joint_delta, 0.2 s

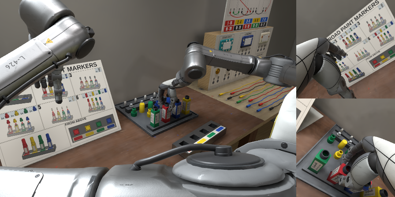R joints 56 59 -46 106 -130 78 -126, 639 -208 88, 1 0 -100, 100 1 1, 23, tips 15 31 134, 26 70 135, 7 70 135, -11 43 68. L joints 64 61 -39 123 61 -98 65, 635 228 274, 0 0 -100, -100 0 0, 104, tips 9 10 133, 25 -112 135, 7 -113 135, -11 -113 131. Torso joints 691. Base. Camera 41 371 530, 70 -56 -44, -61 -79 3

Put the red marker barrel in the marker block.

R502501501501501502500485t502517495i499490497m500491496r500500498 B500500500
